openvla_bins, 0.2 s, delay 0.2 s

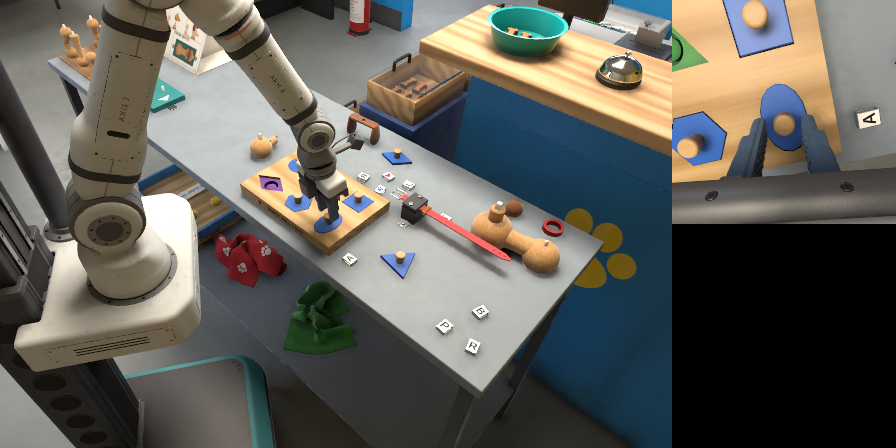R -17 -30 1088, 12 64 76, 60 56 -57, 30. Base. Camera 814, 0 -71 -70

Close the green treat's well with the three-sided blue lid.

151 134 114 125 125 131 89 128 128 128
